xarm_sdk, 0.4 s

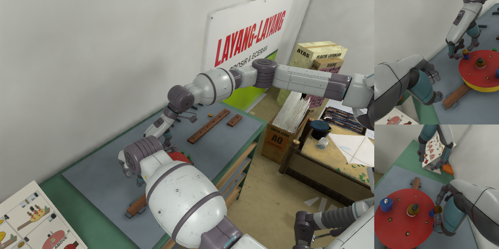R 849 187 951, -1 1 -100, 57 82 0, 14, tips 20 34 133, 31 81 134, 8 56 87. L 833 374 1002, -1 0 -100, -89 45 1, 34, tips 21 -31 153, 34 -85 154, 9 -86 154. Base. Camera 499 808 1677, 27 -73 -63, -92 -39 7
right.set_servo_cartesian([848.7, 186.5, 951.5, 179.9, -0.6, 145.6])
right.set_gripper_position(98)
right.move_thumb(19.8, 34.1, 132.7)
right.move_index(31.3, 80.7, 134.3)
right.move_middle(8.4, 55.9, 86.5)
left.set_servo_cartesian([832.7, 373.6, 1001.8, 179.2, -0.3, -116.7])
left.set_gripper_position(242)
left.move_thumb(20.9, -31.0, 153.2)
left.move_index(33.9, -85.1, 154.2)
left.move_middle(9.1, -85.6, 154.4)
base.move(0.0, 0.0, 0.0)

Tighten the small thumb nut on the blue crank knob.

right.set_servo_cartesian([849.3, 186.0, 951.7, 179.9, -0.5, 145.5])
right.set_gripper_position(3)
right.move_thumb(11.6, 44.1, 132.2)
right.move_index(38.7, 69.8, 132.9)
right.move_middle(8.4, 55.9, 86.7)
left.set_servo_cartesian([832.8, 373.5, 1001.8, 179.2, -0.3, -116.7])
left.set_gripper_position(241)
left.move_thumb(21.0, -31.1, 153.2)
left.move_middle(9.0, -86.1, 154.3)
base.move(0.2, 0.0, 0.0)
